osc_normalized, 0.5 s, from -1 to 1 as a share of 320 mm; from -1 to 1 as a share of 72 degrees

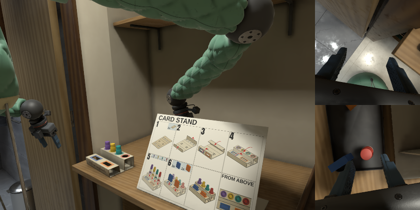R 767 -214 122, 3 -29 -96, -100 -10 0, 46. L 424 360 108, 35 14 -93, 38 -92 0, 71. Base. Camera -34 -711 464, 75 63 -18, 63 -77 -6

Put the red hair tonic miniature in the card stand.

[0.006, -0.029, -0.085, -0.001, -0.006, -0.001, 0.22, 0.000, 0.001, 0.000, 0.000, 0.000, 0.000, -0.29, 0.000, 0.000, 0.000]
